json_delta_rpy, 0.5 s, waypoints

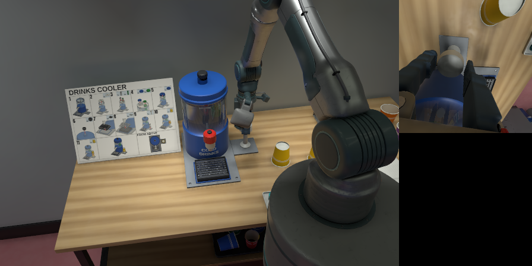R 536 -9 111, -9 4 -99, -90 42 10, 57. Base. Camera -355 441 936, 74 -22 -64, -33 -94 -6

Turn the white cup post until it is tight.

{"arm": {"position": {"x": 2.0, "y": -27.9, "z": 0.3}, "rotation": {"roll": -0.6, "pitch": 0.1, "yaw": 63.1}}, "base": {"forward": 0.2, "left": 0.0, "turn_left": 0.0}}
